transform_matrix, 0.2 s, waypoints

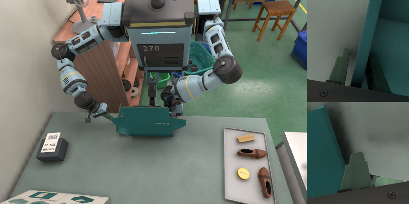R 418 -285 394, -1 49 -87, 3 -87 -49, 0. L 419 82 362, 31 12 -94, 3 -99 -11, 27. Base. Camera 955 105 1280, -60 -13 -79, -10 99 -9
right matrix: 1.000 0.025 -0.011 0.418 0.027 -0.873 0.487 -0.285 0.003 -0.487 -0.874 0.394; gripper: 0.000
left matrix: 0.949 0.033 0.314 0.419 -0.005 -0.993 0.118 0.082 0.315 -0.114 -0.942 0.362; gripper: 0.027
base: 0.000 0.000 0.000

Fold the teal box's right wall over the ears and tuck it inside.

right matrix: 1.000 0.025 -0.012 0.419 0.028 -0.875 0.484 -0.267 0.001 -0.484 -0.875 0.377
left matrix: 0.944 0.037 0.329 0.420 -0.005 -0.992 0.126 0.083 0.331 -0.120 -0.936 0.353
